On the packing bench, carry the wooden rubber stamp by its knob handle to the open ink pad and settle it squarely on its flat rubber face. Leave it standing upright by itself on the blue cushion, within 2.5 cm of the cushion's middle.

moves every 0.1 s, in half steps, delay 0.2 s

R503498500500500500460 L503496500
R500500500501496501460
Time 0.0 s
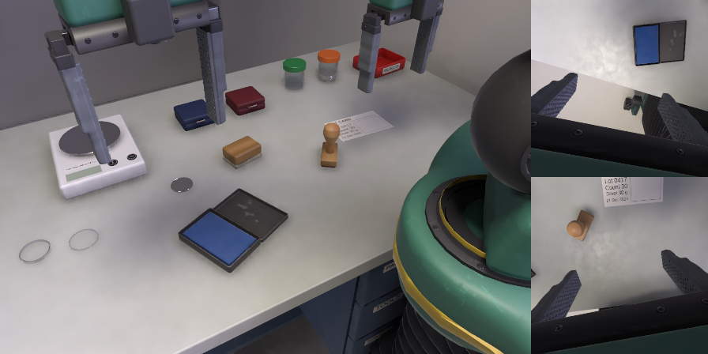C540 R548575408500600500584500554110e607463380 L470554337500600500584500554110e541458316

R496502501503488506464
R487508501506478508500
R479516501509470511500
R469524503509466514500
R462532504509464514500
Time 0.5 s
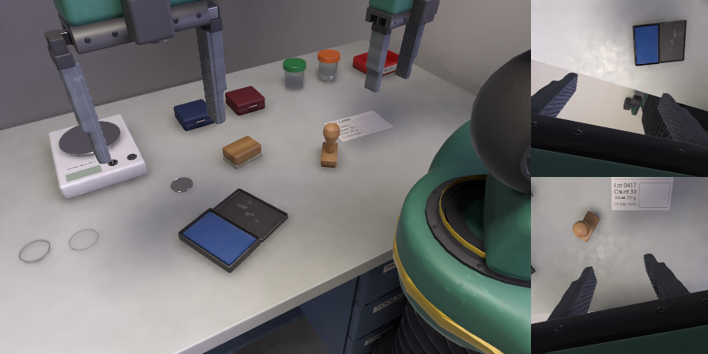C540 R546577408496600503578501563066e607463380 L470553337500600500584500554110e541458316

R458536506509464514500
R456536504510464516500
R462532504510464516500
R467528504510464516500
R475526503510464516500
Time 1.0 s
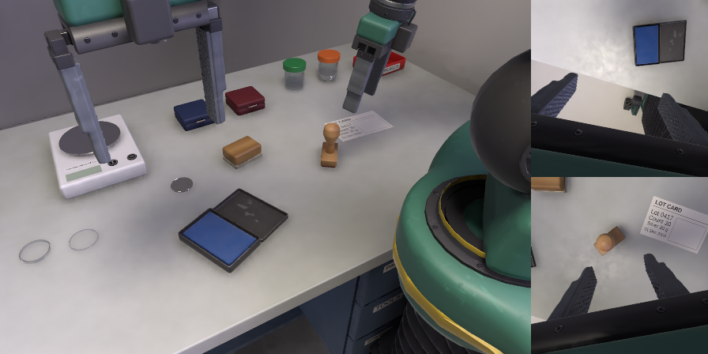C540 R535586410482598507553504585066e602466383 L470553337500600500584500554110e541458316

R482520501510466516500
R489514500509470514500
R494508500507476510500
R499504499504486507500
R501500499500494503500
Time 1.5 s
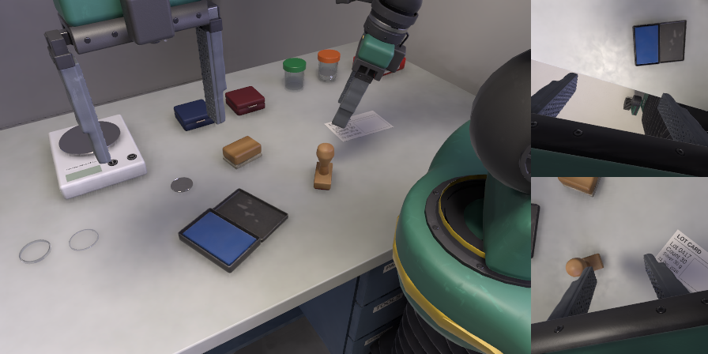C540 R529592410468595507525501597066e600469389 L470553337500600500584500554110e541458316

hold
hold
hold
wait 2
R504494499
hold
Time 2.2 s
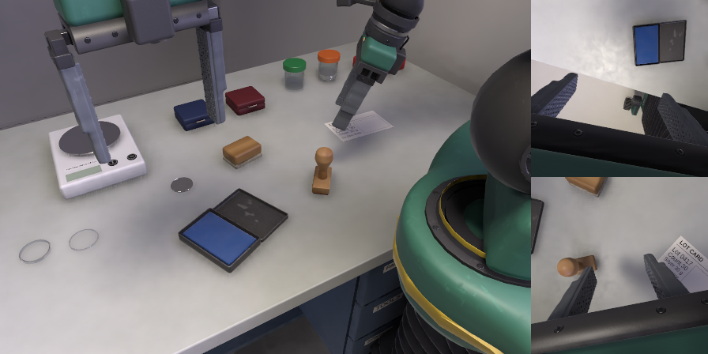C540 R529593410467594507520500598066e600469391 L470553337500600500584500554110e541458316

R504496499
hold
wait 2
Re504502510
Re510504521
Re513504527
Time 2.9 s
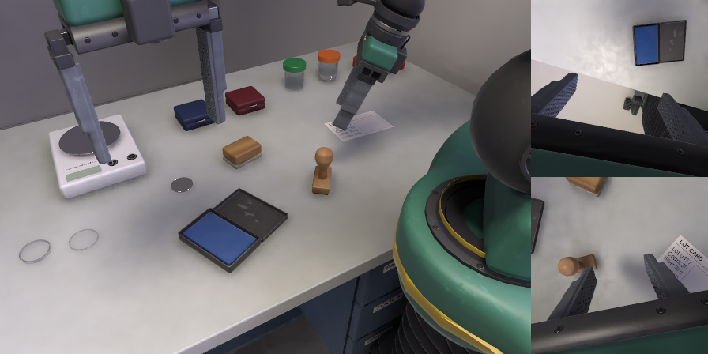C540 R529593410467594507520500598066e600469390 L470553337500600500584500554110e541458316

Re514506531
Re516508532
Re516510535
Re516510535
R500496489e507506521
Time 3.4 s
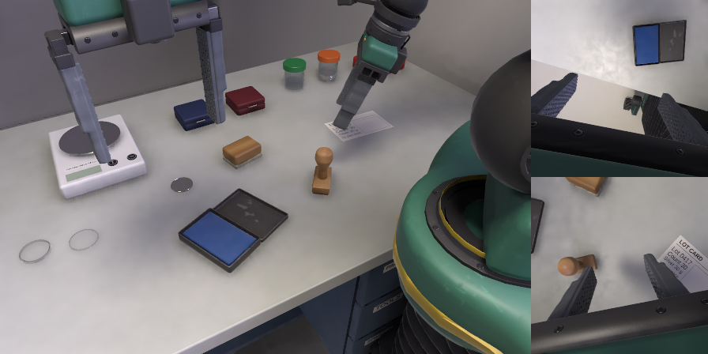C540 R529593410467594507520500598066e604470397 L470553337500600500584500554110e541458316

R496496476e496500499
R487496453501500501500e483496477
R481496431e473494462 L503498497
R474506424e459500456
R469522427
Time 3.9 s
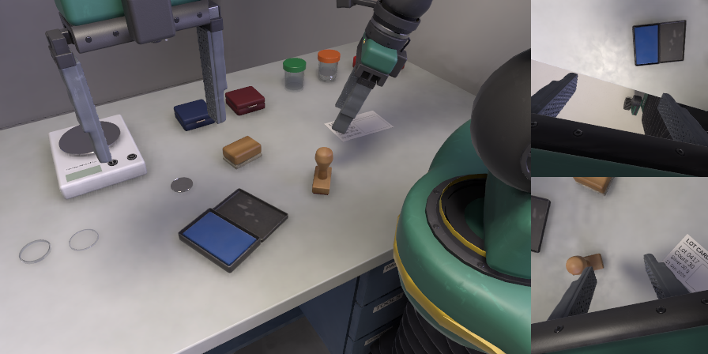C540 R528592405466594507520500598066e604471399 L470553337500600500584500554110e541458316

R470544453
R473558485
R482556501e448536502
R486546506e460534509
R492530506e473524507
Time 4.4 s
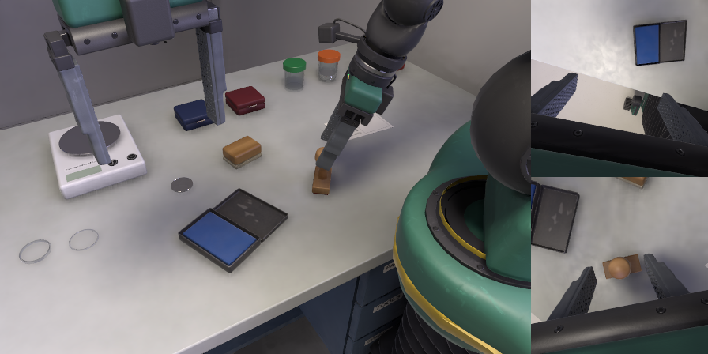C540 R520601391467594507521500598066e590475391 L470554337500600500584500554110e541458316

R496518501e483516503
R500506500e493508501
hold
hold
R501496501500500500460
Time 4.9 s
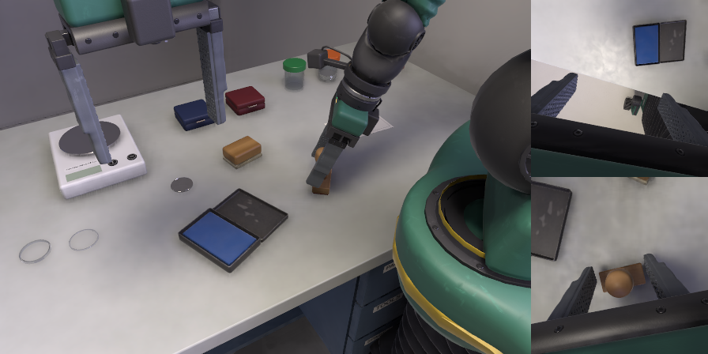C540 R517610392466594507520500598066e584481392 L470554337500600500584500554110e541458316

R501498499500500500460
R501498499500500500460
R503498500500500500460
R503496500501500501468
hold
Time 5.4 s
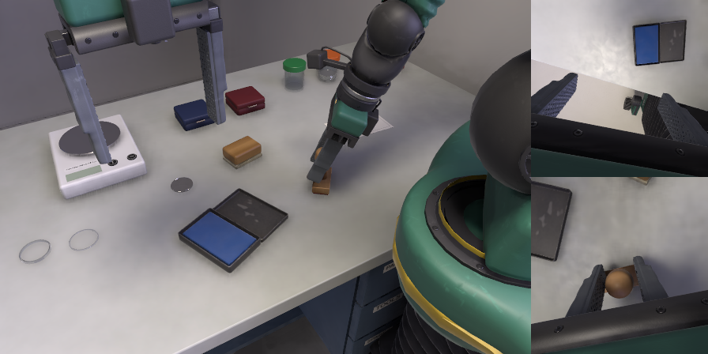C540 R517610392466594507520500598032e584481392 L470554337500600500584500554110e541458316

R501496499500500500500
R503498500
hold
hold
hold
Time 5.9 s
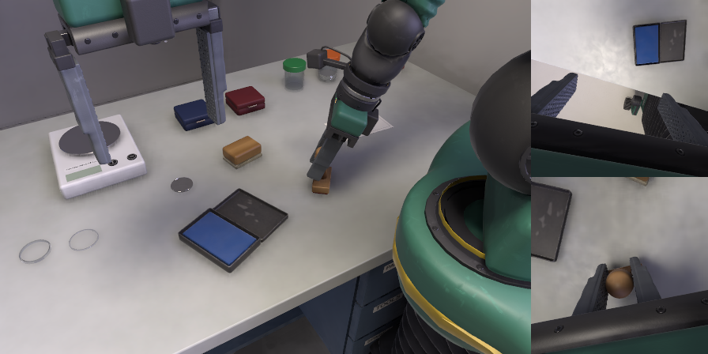C540 R517609392466594507521500598030e584481392 L470554337500600500584500554110e541458316

R501482499
R500466497500498500500
R487446487500490500500
R470436473500480500500
R448450456500466500500
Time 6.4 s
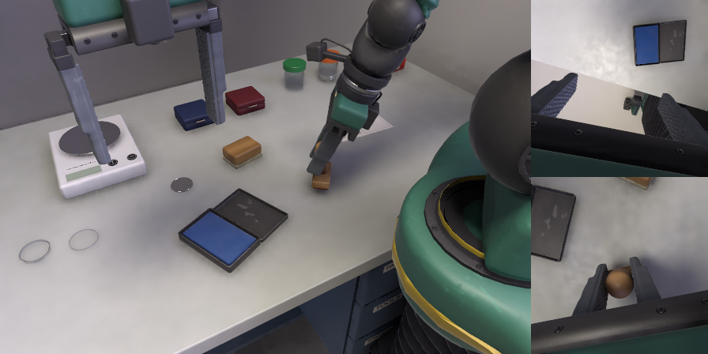C540 R516605392466594507519499598030e586479393 L470554337500600500584500554110e541458316

R431474442500456500500
R421488435499452501500
R418494435499450501500
R418496435499450501500e446578523
R422496434500452503500e443582509
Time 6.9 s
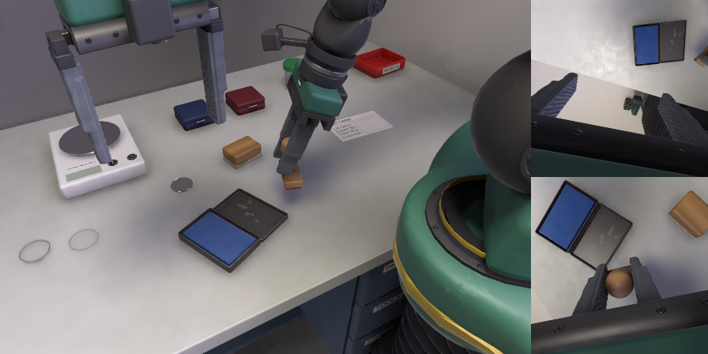C540 R499597379467594495484500599030e584486402 L470554337500600500584500554110e541458316

R423496435500452503500
R426500438500452503500
R439514448500450503500
R457528461500452503500e456584473
R479530479500462503500e472570486
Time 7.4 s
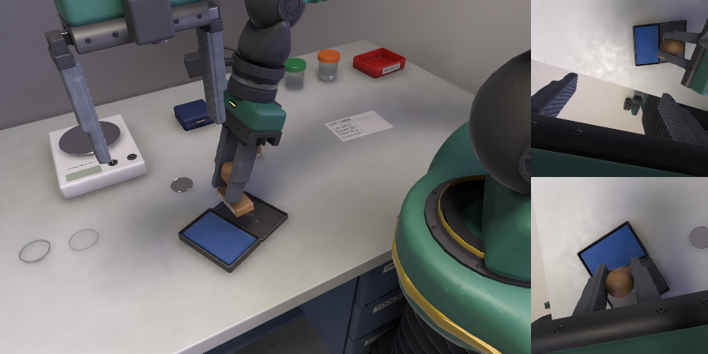C540 R479597362473594480443501582030e569507402 L470554337500600500584500554110e541458316

R496524493501472501500e487550496
R504512499
R506502500501496501500
hold
hold
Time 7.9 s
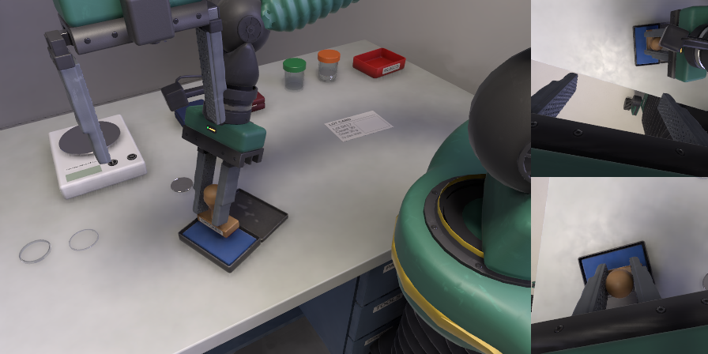C540 R474604358478594474424500565030e563522399 L470554337500600500584500554110e541458316

hold
R504498493
R506500486e497510497
R506500483e497512497
R506500486e499510499
Re499508499
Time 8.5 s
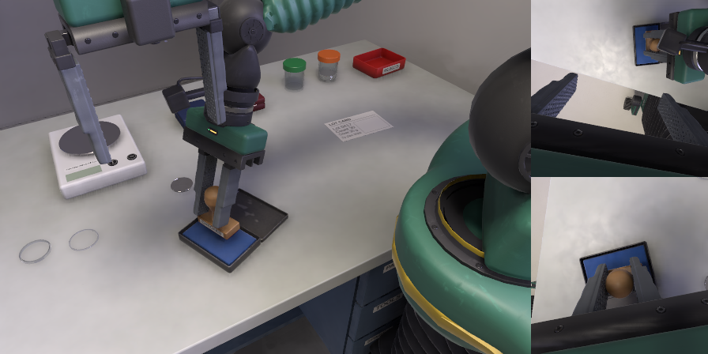C540 R475604357478594474424500565030e563523399 L470554337500600500584500554110e541458316

hold
R501496499499498501500
hold
R503496500500500500500
R503498500
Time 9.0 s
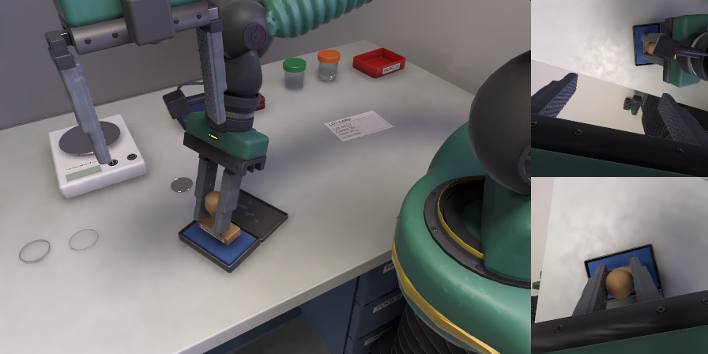C540 R475604355478594474423500564030e563524399 L470554337500600500584500554110e541458316

R503504500
R503508500
R503508500
R504508499
R503496500
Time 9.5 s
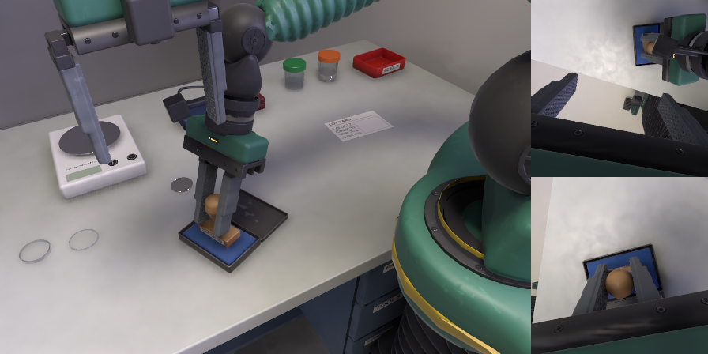C540 R475606355478594474423500564030e562525399 L470554337500600500584500554110e541458316

hold
hold
hold
R504496499
hold
R504496499500500500536
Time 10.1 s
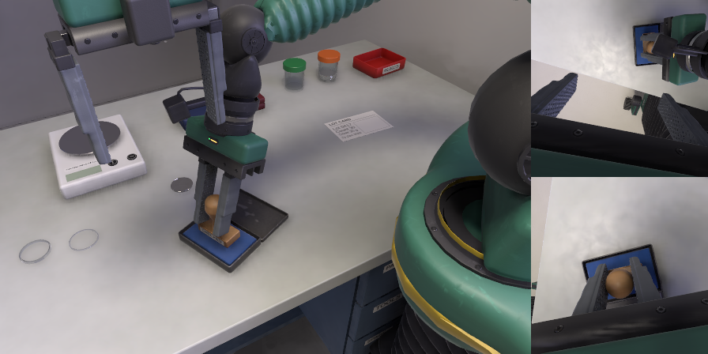C540 R475606355478594474423500564030e562525399 L470554337500600500584500554110e541458316

hold
hold
hold
hold
hold
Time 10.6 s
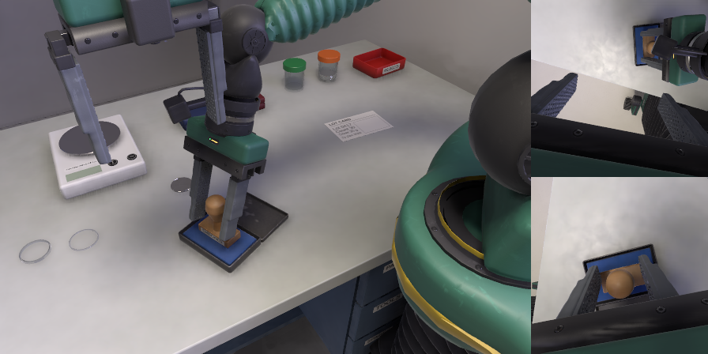C540 R475606355478594474423500564059e562525399 L470554337500600500584500554110e541458316

R503496500
R506482503
R511464508
R517436517
R524412524
R526406525
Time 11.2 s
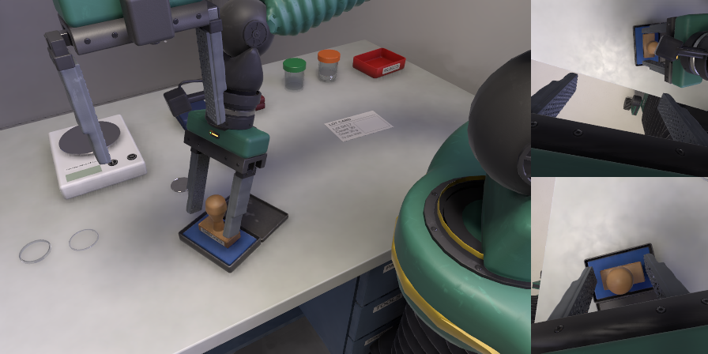C540 R476603356478594474423500564066e563523400 L470554337500600500584500554110e541458316

R524416521e523462517
R517438514e516476510
R511458508e507488504
R507478504
hold
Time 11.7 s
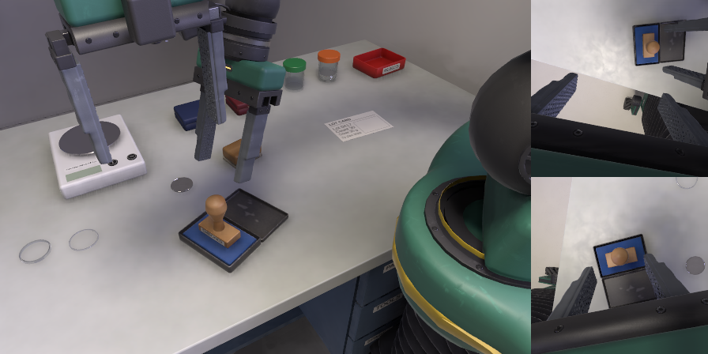C540 R481583362477594474424499564066e570511405 L470553337500600500584500554110e541458316

hold
hold
hold
hold
hold
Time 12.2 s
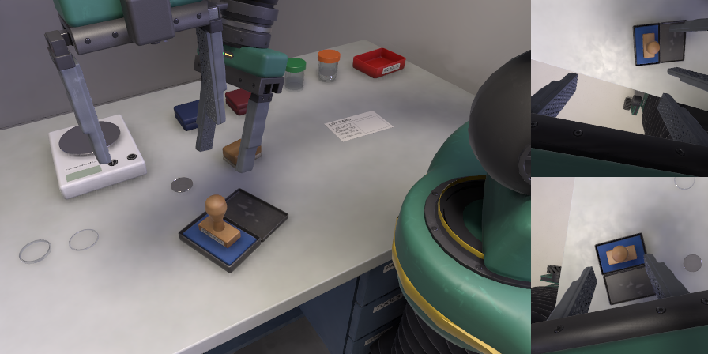C540 R481580362478594474423500564066e570510406 L470554337500600500584500554110e541458316

hold
hold
hold
hold
hold
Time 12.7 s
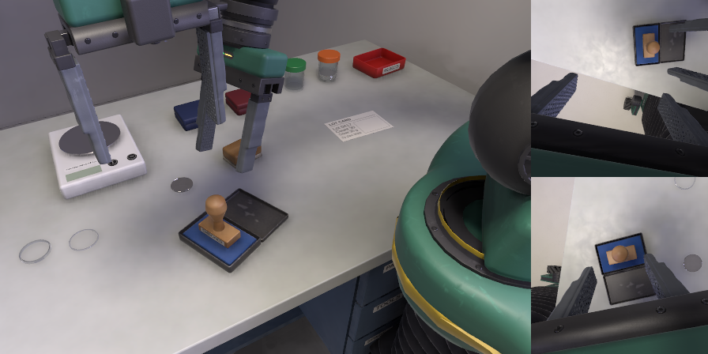C540 R481580362478594474423500564066e570510406 L470554337500600500584500554110e541458316

done
